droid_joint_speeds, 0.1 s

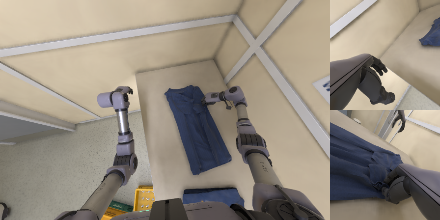R joints 28 29 42 -114 80 79, 524 -357 26, 1 3 -100, 33 94 3, 0, tips 16 50 119, 22 62 126, 5 60 125, -11 54 122, -30 55 110. L joints 21 -7 95 4 -77 -15, 591 198 133, 5 -2 -100, -96 27 -5, 58, tips 15 -10 124, 24 -83 125, 5 -83 125, -14 -83 122, -36 -84 110. Torso joints 595. Base. Camera 216 -6 802, 36 -4 -93, -11 -99 0

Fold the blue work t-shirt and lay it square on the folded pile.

[0.01, 0.01, 0.06, 0.02, 0.05, 0.06, 1.00, 0.000, 0.000, 0.000, 0.000, 0.000, 0.000, 0.000, 0.000, 0.000, 0.000, 0.000, 0.000, 0.000, 0.000, 0.000, 0.01, 0.00, -0.01, 0.00, 0.00, 0.00, 0.40, 0.000, 0.000, 0.000, 0.000, 0.000, 0.000, 0.000, 0.000, 0.000, 0.000, 0.000, 0.000, 0.000, 0.000, 0.000, 0.000, 0.000, 0.000, 0.00]
